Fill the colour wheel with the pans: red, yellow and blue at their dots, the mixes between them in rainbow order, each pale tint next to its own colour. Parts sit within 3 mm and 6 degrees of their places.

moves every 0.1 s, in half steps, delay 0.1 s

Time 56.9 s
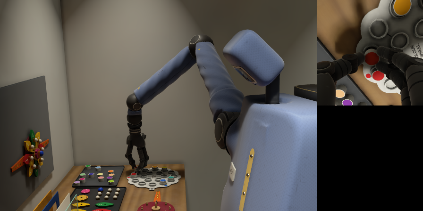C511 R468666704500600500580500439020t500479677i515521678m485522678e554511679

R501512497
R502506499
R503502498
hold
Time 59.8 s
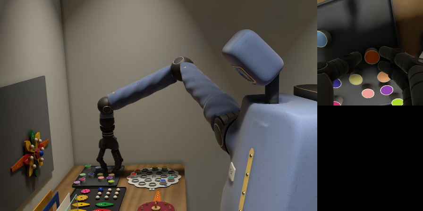C511 R432670705500600500592500462031t500473677i515526678m485526678e532537687

hold
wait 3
Rt500506500i500494500m500495500
hold
Rt500506500i500494500m500495500
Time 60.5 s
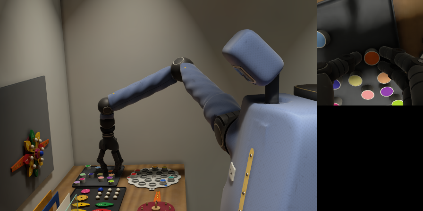C511 R432670705500600500592500462029t500474677i515525678m485525678e532537687

Rt500502500i500498500m500495500
Rt500502499i500498499m500499500
Rt500505498i500496498m500498499
Rt500509497i500494498m500496498
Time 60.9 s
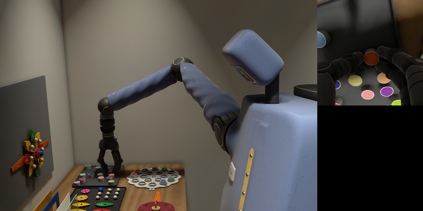C511 R432670705500600500592500462022t500477678i515521679m485521679e532537687

Rt500508497
R502492496
R502484496t500506498
R503474498i500494498
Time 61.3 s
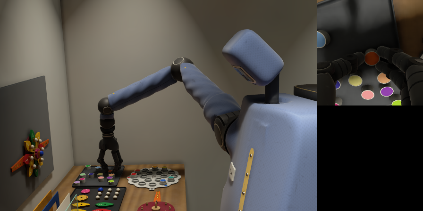C511 R432670705500600500592500462020t500479677i515521678m485522678e532537687

R504464500
R514460501500506500500
R533460504500516500500
R558466507500526500500e542474500
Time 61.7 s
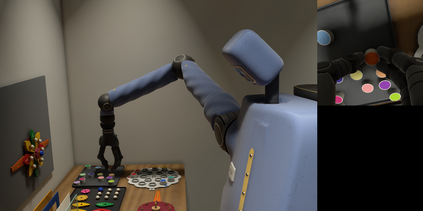C511 R433664705500600500592500461020t500479677i515521678m485522678e534534687

R584478512500530500500e547440485
R604490517500532500500m500495498e545416470
R614496518500534500500t500507498i500493498m500494498e552426473
R614502518500536500500t500508497e564460490
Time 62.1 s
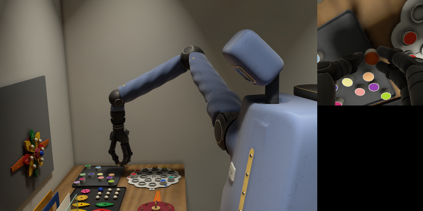C511 R452660708500600500580501440020t500479677i515521678m485521678e549517682

R609508518500534500500i500492498
R595514515499532498500
R576514510499532498500m500494498
R550512505500526500500
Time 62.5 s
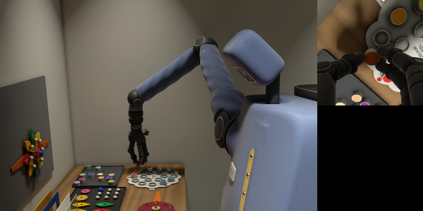C511 R473663712500600500563500422020t500479677i515521678m485521678e563514682

R527506502500516500500
R513502502
R504498500501502497500
hold
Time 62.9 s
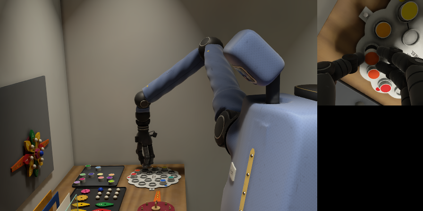C511 R478665712499600500554500416020t500479677i515521678m485521678e565514682

R501496497500500500500
hold
hold
R502500499
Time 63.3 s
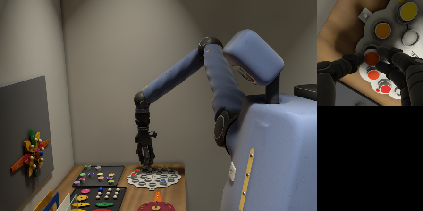C511 R478665712500600500554500416020t500479677i515521678m485521678e565514682

R502506499
R502512499
R502514499
R502512499
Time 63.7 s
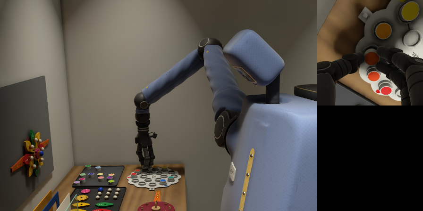C511 R478667712500600500554500416020t500479677i515521678m485521678e565515683

R502508499
R503504498
hold
hold
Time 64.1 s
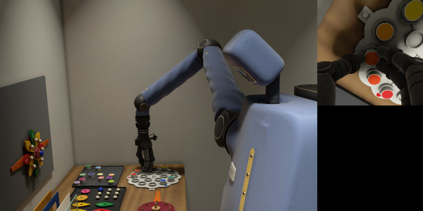C511 R478669713500600500554500416019t500479676i515521679m485521678e564516683

hold
R502496499t500504499i500496499m500497499
R501494497t500501500i500499500m500499500
R501490497t500499500i500501500m500502500
R501482497t500497500i500503500m500503500
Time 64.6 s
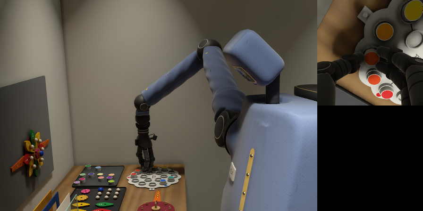C511 R478669712500600500554500416021t500478677i515521679m485522678e564516683

R496472498500504500500t500496500i500504500m500504500
R485468495500508500500i500504500m500504500
R458470488501514502500t500497500m500501500
R429476482500520500500
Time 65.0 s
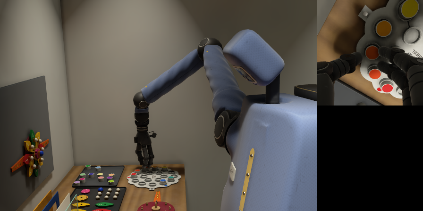C511 R476665712500600500552500415028t500474677i515525679m485526678e564515683

R399486477500524500500i500500499
R386494473500526500500
R387498472500524500500m500501500
R397498473500522500500
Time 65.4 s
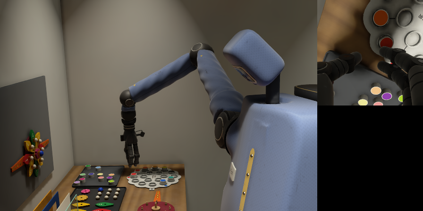C511 R457662708500600500537500407030t500473677i515526678m485526678e553523686

R411498477501520502500e435570516
R430498481501516502500
R441498484501514502500
R445496486501512502500
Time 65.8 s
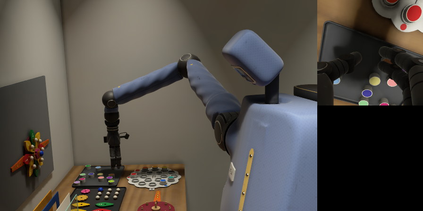C511 R438662704501600500523500403031t500473677i515526678m485526678e539535688

R444498485501512502500
R444500485501512502500
R444500485499512503500
R445500486499514503500
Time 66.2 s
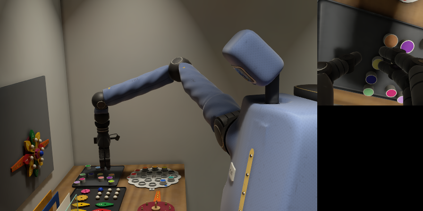C511 R425662701501600501514501401031t500473677i515526678m485526678e528537686

R442500486501516502500e429492468
R441502484501518502500e424490464
R447502483500518500500e436502471
R469502491498512501500e461512486
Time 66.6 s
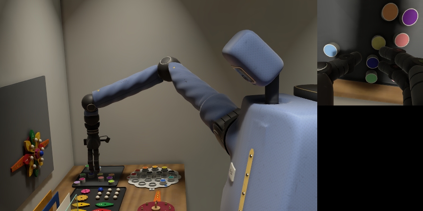C511 R413663699501600501503501400031t500473677i515526678m485526678e514535680

R489502497499506503500
hold
R502496496501502502500
hold
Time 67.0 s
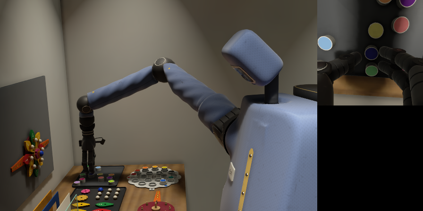C511 R408664698500600500496500400031t500473677i515526678m485526678e510536678

hold
R504502500
R504508500
R503516498
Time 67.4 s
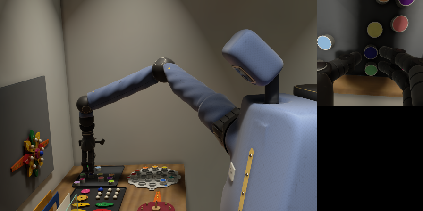C511 R408665697500600501496501400031t500473677i515526678m485526678e510537679

R503518498
R503516498
R503510498
R503504498
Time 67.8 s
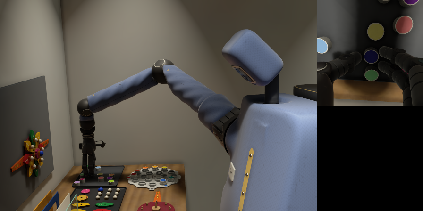C511 R408669697500600501496501400031t500473677i515526678m485526678e509538679

hold
hold
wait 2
Rt500506499i500496500m500495500
hold
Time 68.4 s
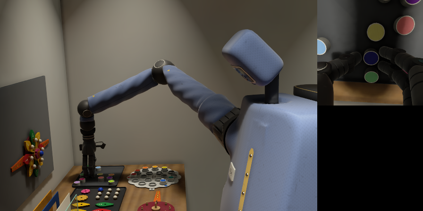C511 R408670697500600500496500400029t500474677i515525678m485526678e509539679

Rt500506500i500496500m500495500
Rt500505500i500496500m500495500
Rt500499500i500499500m500499500
Rt500503499i500498499m500498499
Rt500506497i500496498m500496498
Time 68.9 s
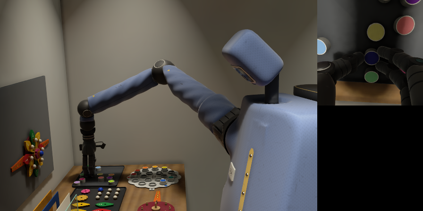C511 R408670697500600500496500400022t500478677i515522678m485522679e509539679

Rt500508497i500495498m500495498
R503492498
R503484498t500507498i500495499m500495499
R502474496
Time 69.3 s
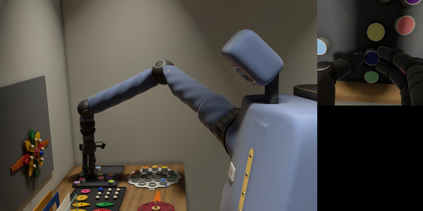C511 R408670697500600500496500400020t500479676i515522678m485521678e509539679

R502464496
R515458493500506500500i500494498m500494498
R536460486500514500500
R551468481500520500500e550516528
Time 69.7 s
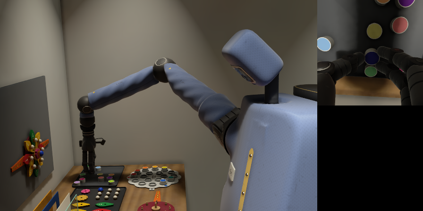C511 R409664697500600501494501400020t500479676i515522678m485521678e512536679

R557482478500520500500e554534535
R557492478499516498500e550538533
R556494476499514498500e544520523
R557494475499516498500e538492510
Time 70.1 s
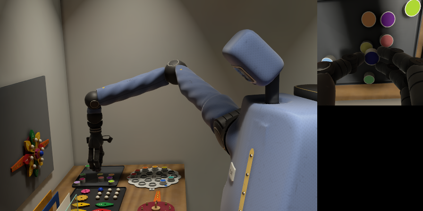C511 R420660693499600500481500402020t500479676i515521678m485521678e525541687

R559494474499516498500e536472502
R562494474502516499500e534454494
R563496473500516500500e532444488
R578496467499520498500e537418476
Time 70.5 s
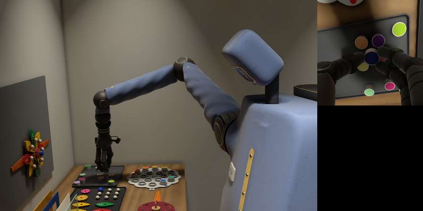C511 R431660687500600501470501405020t500479676i515521678m485521678e535536688

R597496460499526498500e538392458
R612494453500528500500e549394457
R615494451498530501500e567432476
R615498454498530501500e578466493
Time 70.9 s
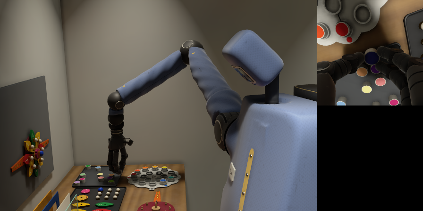C511 R451660679500600501454501411020t500479676i515522678m485521678e545514680

R613504455497530499500e576482498
R610508454499530498500e571484497
R603510454499530498500e563486497
R588512461499528498500
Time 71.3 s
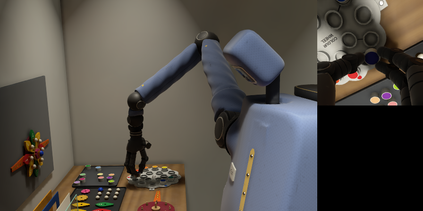C511 R474661670500600501435500424020t500479676i515521678m485521678e562507678

R569512470499526498500
R542510481499520498500
R523506491500512500500
R510502497
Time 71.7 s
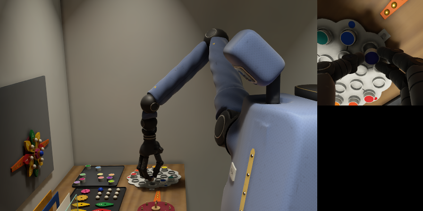C511 R489664663500600500422500437020t500479676i515521678m485521678e571505677

R503498498499502498500
hold
R501498497
hold
